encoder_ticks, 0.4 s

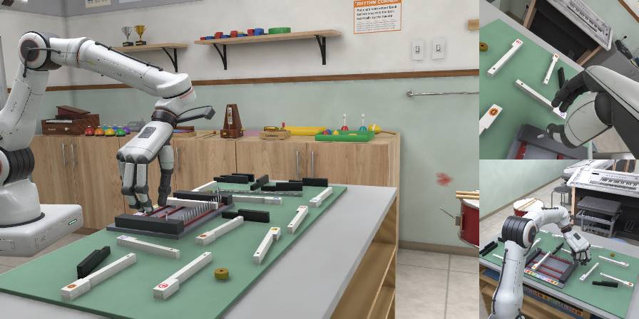R joints 6 22 91 -65 97 86, 588 -192 106, 0 1 -100, -38 -93 0, 36, tips 21 38 177, 34 95 178, 9 95 178, -14 57 94, -30 55 85. Torso joints 385. Base. Camera 999 -1211 387, -19 97 -17, 98 18 -4
2120,2296,3081,1307,3155,3028,36,21,38,177,34,95,178,9,95,178,-14,57,94,-30,55,85,385,0,0,2048

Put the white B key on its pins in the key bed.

2195,2321,3061,1312,3103,3018,36,21,38,177,34,95,178,9,95,178,-15,57,93,-30,55,85,385,0,0,2048
